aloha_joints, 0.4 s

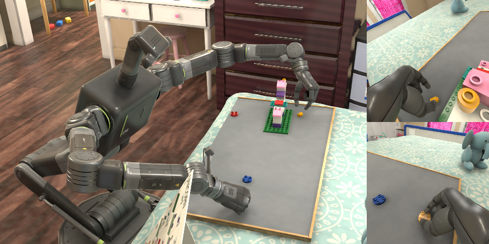R joints 129 49 -113 93 111 -32 28, 659 -138 30, -14 48 -87, 96 28 1, 6, tips 16 31 124, 16 60 125, 6 45 63, -10 42 56, -22 41 51. L joints 122 70 -93 57 124 -71 -27, 628 502 64, -9 -33 -94, -96 29 0, 17, tips 15 -24 124, 16 -68 125, 6 -43 74, -10 -41 66, -21 -39 59. Torso joints 47. Base. Camera 1181 -1218 1000, -48 73 -49, 85 52 -5
[2.134, 1.217, -1.621, 1.000, 2.167, -1.234, -0.471, 0.18, 0.015, -0.024, 0.124, 0.016, -0.068, 0.125, 0.006, -0.043, 0.074, -0.010, -0.041, 0.066, -0.021, -0.039, 0.059, 2.259, 0.849, -1.972, 1.627, 1.930, -0.558, 0.493, 0.07, 0.016, 0.031, 0.124, 0.016, 0.060, 0.125, 0.006, 0.045, 0.063, -0.010, 0.042, 0.056, -0.022, 0.041, 0.051, 0.047, 0.000, 0.000, 0.000]

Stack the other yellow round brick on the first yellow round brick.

[2.094, 1.225, -1.616, 1.010, 2.179, -1.206, -0.488, 0.16, 0.015, -0.025, 0.125, 0.015, -0.069, 0.126, 0.005, -0.043, 0.074, -0.010, -0.040, 0.066, -0.021, -0.039, 0.060, 2.255, 0.846, -1.976, 1.628, 1.927, -0.554, 0.495, 0.00, 0.016, 0.044, 0.121, 0.017, 0.050, 0.122, 0.006, 0.045, 0.063, -0.010, 0.042, 0.056, -0.021, 0.041, 0.052, 0.047, 0.000, 0.000, 0.000]
